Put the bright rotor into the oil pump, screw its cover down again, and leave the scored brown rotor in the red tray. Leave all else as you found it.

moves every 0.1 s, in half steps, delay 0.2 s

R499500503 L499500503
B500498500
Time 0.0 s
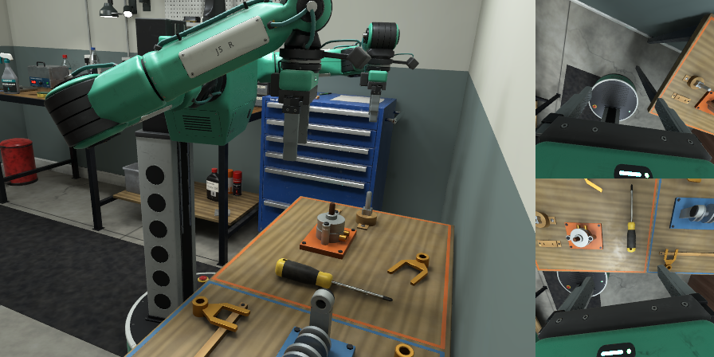C519 R514543413500600499478499402110e430528412 L576550536500600501478501402110e578515629

B499491499
L497502502 B497482498
B496472497
B494464497
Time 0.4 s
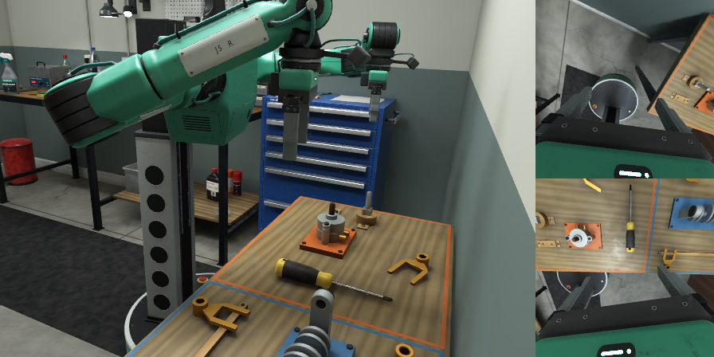C519 R513543410499600499478499402110e428528408 L575550533500600501478501402110e577515625

B493455496
B492449495
B492444494
B491439494
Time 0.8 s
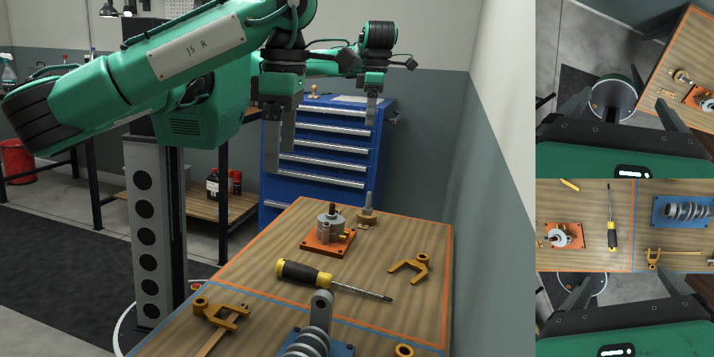C519 R504543392499600499477499403110e420528392 L568550514500600501477501403110e571515607

B490435494
R498500504 B490432493
B490433493
B490432493
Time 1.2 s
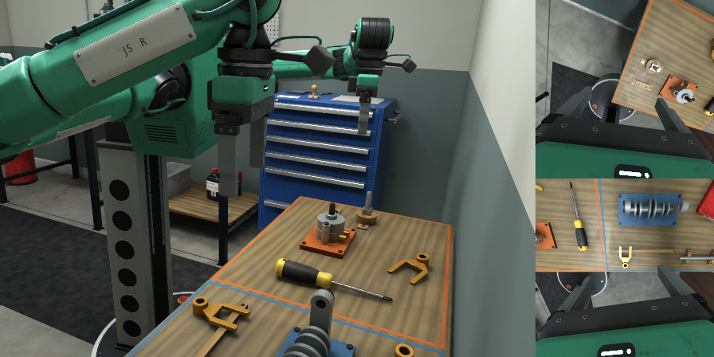C519 R491543366500600499475499403110e407528368 L557550487500600501475501403110e562515580

B490434494
B490437494
B491442494
B492448495
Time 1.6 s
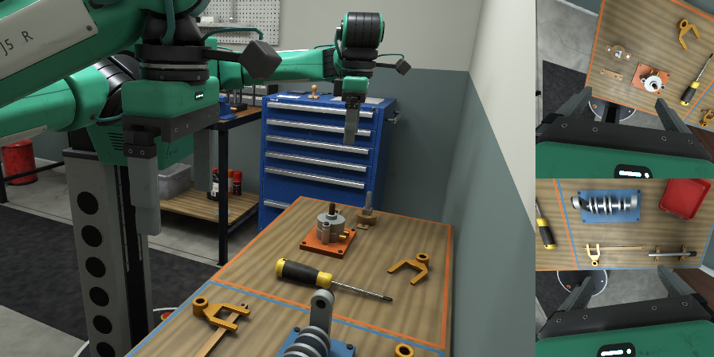C519 R476542340500600499473499404110e393527342 L544549460501600500473501404110e552515551

B494454496
B494461496
B495468496
B496477497
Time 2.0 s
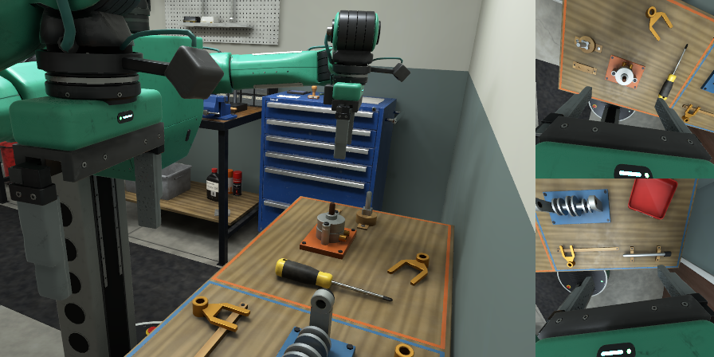C519 R466543320500600499472499404110e382529324 L536550438500600501472501404110e544514529

B498487499
hold
hold
hold
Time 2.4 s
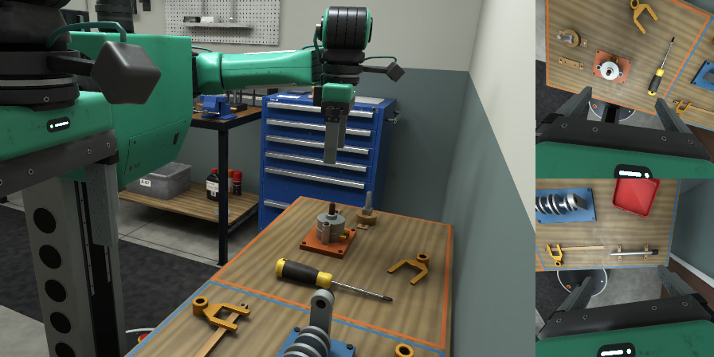C519 R463544314500600500471499404110e378528319 L533550432500600501472501404110e541514523

hold
R496500498
hold
hold
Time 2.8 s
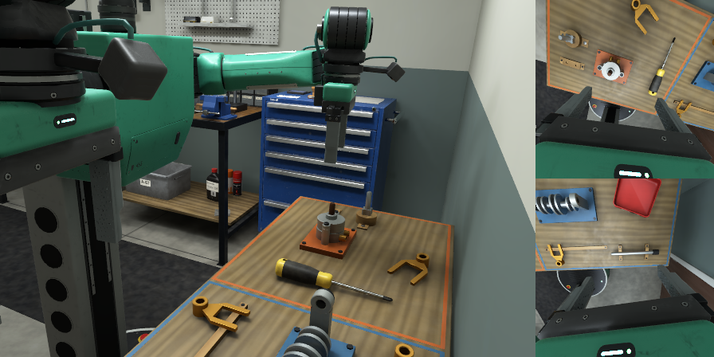C519 R463543314500600499471499404110e378529319 L533550432500600501472501404110e541514522

hold
hold
hold
R498502501500498500500
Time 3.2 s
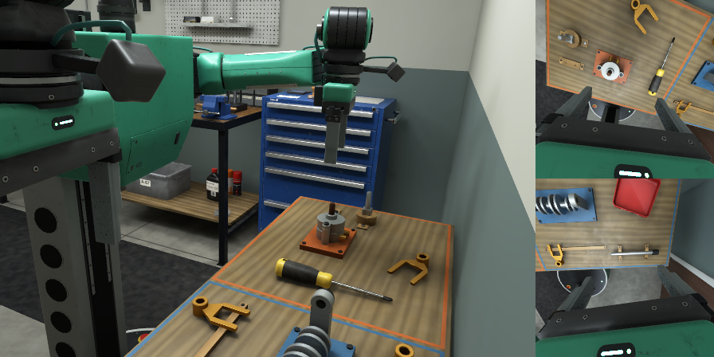C519 R463543314499600499471499404110e378529319 L533550432500600501472501404110e542514523

R498504504502496499500
R499506506502494499500
R500506507502490499500
R500510507503488498500
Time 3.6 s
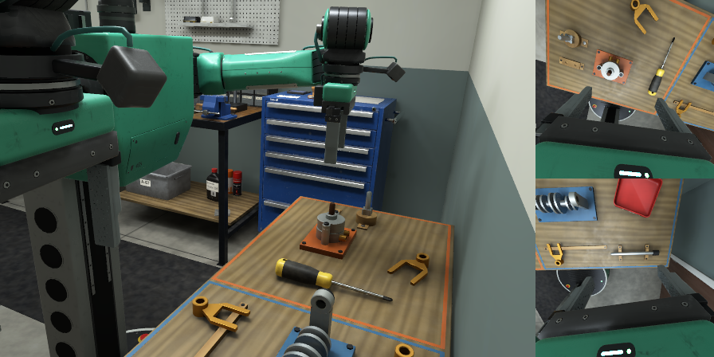C519 R463544314500600500474500404110e378529319 L533550432500600501472501404110e542514522

R501512509503488498500e498516501
R499514510503486498500e503518501
R503516512505482497500e503516501 L498498501
R504518514505480497500e501516502
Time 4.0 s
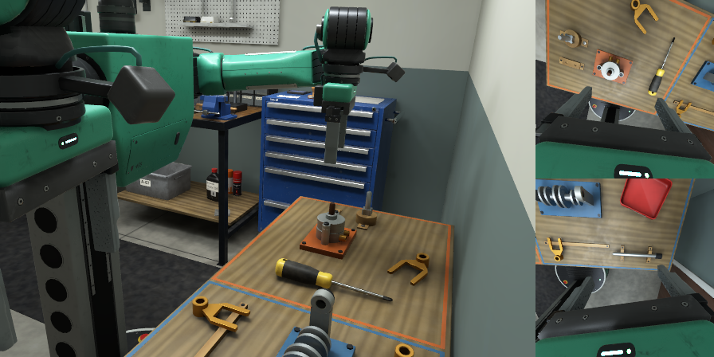C519 R463547315501600502483503402110e378532319 L533550432500600501472501404110e541514522

R506522517507478496500e506520501
R510522520507476496500e507522500
R512526523506472494500e506526501
R516524525507470493500e510524501
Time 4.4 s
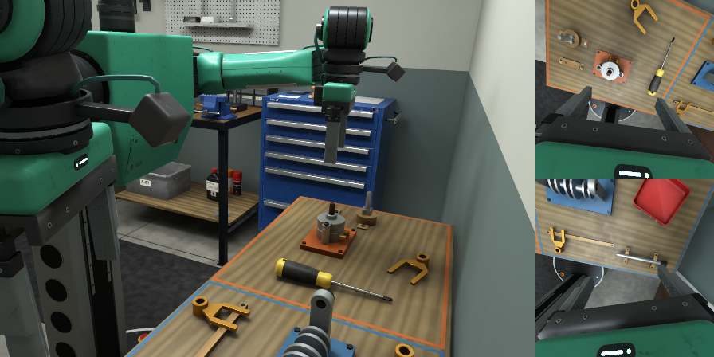C519 R464552318503600508499508400110e378537320 L533550432500600501472501404110e541514522

R518526529507468493500e514526500
R522526531507466493500e516526499
R525526536508464490500e519528500
R528524541507462489500e522528501
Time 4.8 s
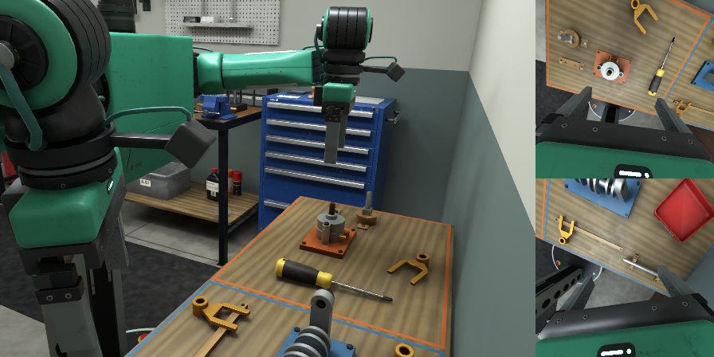C519 R468558323505599513522512403110e381543320 L533550432500600501472501404110e541514522

R532524546507460489500e531528500
R537522550507458489500e532526499
R540520555506454487500e539526499
R541516557505452485500e542526499
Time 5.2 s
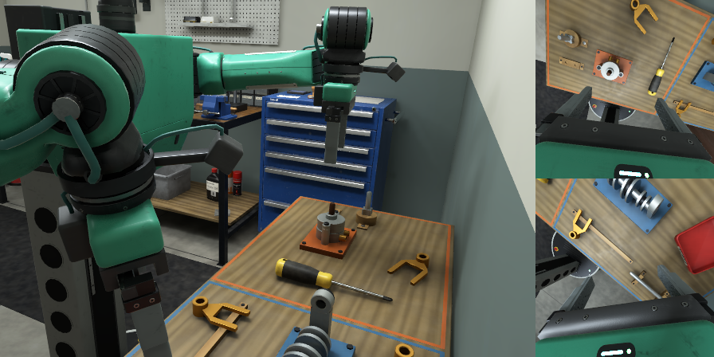C519 R475564332507598521549515414110e387549320 L533550432500600501472501404110e541514522

R543514560505452485500e547524499
R543510565505450485500e554518499
R544506569502448485500e558514499
R545502571501448483500e561512499
